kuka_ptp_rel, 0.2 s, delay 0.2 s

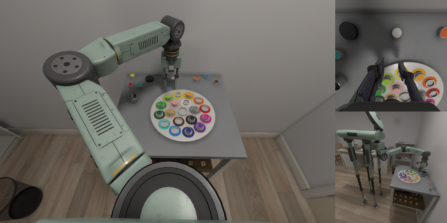R joints -47 104 90 93 77 89 134, 770 -5 864, 1 0 -100, 0 -100 0, 36. Torso joints 603. Base. Head 1 53. Camera 230 1 1324, 60 1 -80, 2 -100 0

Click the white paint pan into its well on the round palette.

PTP_REL {A1 3.51, A2 -0.73, A3 0.74, A4 -6.13, A5 1.02, A6 -0.23, A7 2.59}
